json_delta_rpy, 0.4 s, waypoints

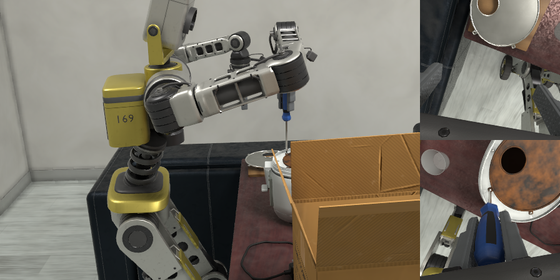R 378 32 320, -1 2 -100, 56 -83 -3, 24. L 287 391 241, 0 0 -100, 0 -100 0, 110. Base. Camera 97 -1621 817, 3 94 -33, 100 -6 -7

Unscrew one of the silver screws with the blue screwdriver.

{"right": {"position": {"x": 1.0, "y": 1.6, "z": -4.0}, "rotation": {"roll": 0.0, "pitch": -0.1, "yaw": 21.6}, "grip": 0.00}, "left": {"position": {"x": 0.4, "y": 0.1, "z": -0.3}}}
